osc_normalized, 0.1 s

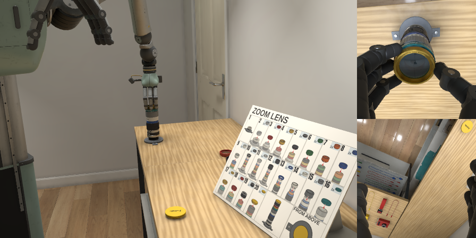R 515 45 1348, 0 0 -100, 0 100 0, 126, tips 0 -75 145, 23 74 147, 0 74 147, -23 74 147. L -131 682 1022, 0 -1 -100, -78 63 0, 48, tips 0 30 144, 23 -26 146, 0 -35 147, -23 -26 146. Base. Camera 1231 -270 1363, -75 61 -24, 64 77 -5

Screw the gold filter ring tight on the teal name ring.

[0.000, 0.000, 0.000, 0.000, 0.000, 0.000, -1.00, 0.000, 0.000, 0.000, 0.000, 0.000, 0.000, 0.000, 0.000, 0.000, 0.000, 0.000, 0.000, 0.004, 0.003, -0.003, -0.001, 0.003, -0.219, 0.48, 0.000, 0.000, 0.000, 0.000, 0.000, 0.000, 0.000, 0.000, 0.000, 0.000, 0.000, 0.000, 0.000, 0.000, 0.000]
